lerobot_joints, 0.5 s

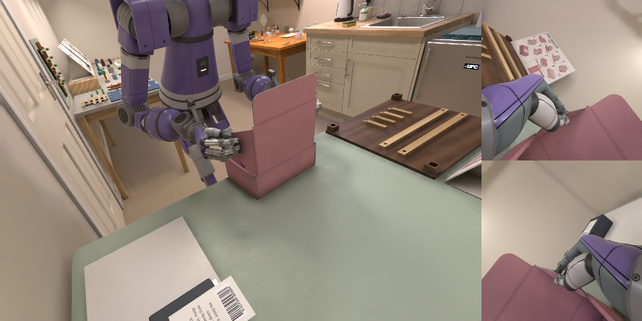R joints -2 19 -7 121 124 19 -21, 464 -195 959, 82 57 -2, 57 -82 -1, 0, tips 16 39 124, 22 52 124, 3 53 124, -12 52 120. L joints 8 8 -19 115 -44 -16 136, 490 59 962, 69 -72 -2, -72 -69 1, 0, tips 15 -38 124, 18 -51 126, 5 -52 124, -12 -50 121. Torso joints 470. Base. Camera 906 -501 1261, -68 48 -56, 64 75 -14
{"right_j1.pos": -1.5, "right_j2.pos": 18.5, "right_j3.pos": -6.8, "right_j4.pos": 120.8, "right_j5.pos": 124.1, "right_j6.pos": 18.5, "right_j7.pos": -20.9, "right_grip.pos": 0, "right_thumb_x.pos": 15.5, "right_thumb_y.pos": 38.9, "right_thumb_z.pos": 124.2, "right_index_x.pos": 21.6, "right_index_y.pos": 51.9, "right_index_z.pos": 124.4, "right_middle_x.pos": 3.0, "right_middle_y.pos": 53.2, "right_middle_z.pos": 124.0, "right_ring_x.pos": -12.1, "right_ring_y.pos": 52.2, "right_ring_z.pos": 120.4, "left_j1.pos": 8.4, "left_j2.pos": 8.1, "left_j3.pos": -18.9, "left_j4.pos": 114.8, "left_j5.pos": -43.7, "left_j6.pos": -16.2, "left_j7.pos": 136.1, "left_grip.pos": 0, "left_thumb_x.pos": 14.9, "left_thumb_y.pos": -37.8, "left_thumb_z.pos": 124.0, "left_index_x.pos": 18.3, "left_index_y.pos": -51.3, "left_index_z.pos": 125.6, "left_middle_x.pos": 5.0, "left_middle_y.pos": -51.7, "left_middle_z.pos": 123.6, "left_ring_x.pos": -12.1, "left_ring_y.pos": -49.9, "left_ring_z.pos": 121.4, "t1.pos": 469.9, "forward.pos": 0.0, "left.pos": 0.0, "turn_left.pos": 0.0}

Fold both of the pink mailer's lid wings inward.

{"right_j1.pos": -0.1, "right_j2.pos": 11.4, "right_j3.pos": -10.9, "right_j4.pos": 120.7, "right_j5.pos": 117.6, "right_j6.pos": 23.7, "right_j7.pos": -22.1, "right_grip.pos": 0, "right_thumb_x.pos": 18.5, "right_thumb_y.pos": 68.1, "right_thumb_z.pos": 110.2, "right_index_x.pos": 19.6, "right_index_y.pos": 37.2, "right_index_z.pos": 117.5, "right_middle_x.pos": 4.9, "right_middle_y.pos": 44.5, "right_middle_z.pos": 121.2, "right_ring_x.pos": -12.2, "right_ring_y.pos": 50.5, "right_ring_z.pos": 119.5, "left_j1.pos": 6.4, "left_j2.pos": -0.2, "left_j3.pos": -18.7, "left_j4.pos": 114.2, "left_j5.pos": -50.1, "left_j6.pos": -16.1, "left_j7.pos": 134.2, "left_grip.pos": 0, "left_thumb_x.pos": 18.8, "left_thumb_y.pos": -66.8, "left_thumb_z.pos": 109.9, "left_index_x.pos": 19.1, "left_index_y.pos": -32.6, "left_index_z.pos": 116.6, "left_middle_x.pos": 5.0, "left_middle_y.pos": -44.1, "left_middle_z.pos": 120.7, "left_ring_x.pos": -12.2, "left_ring_y.pos": -46.1, "left_ring_z.pos": 119.5, "t1.pos": 469.7, "forward.pos": 0.1, "left.pos": -0.1, "turn_left.pos": 0.0}
